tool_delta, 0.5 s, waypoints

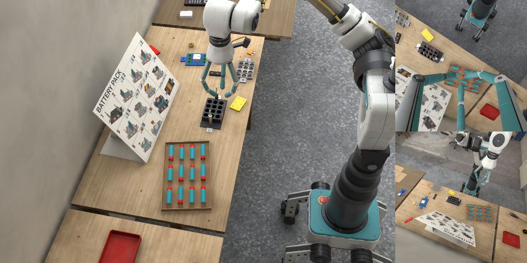R 14 1025 952, 0 100 -2, -19 -2 -98, 27, tips 0 -20 200, 18 10 200, -17 10 200. Base. Camera 2176, -5 79 61, 100 6 0

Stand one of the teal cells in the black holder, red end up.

R404498674458522556501t500500500i500500500m500501500 B500500500
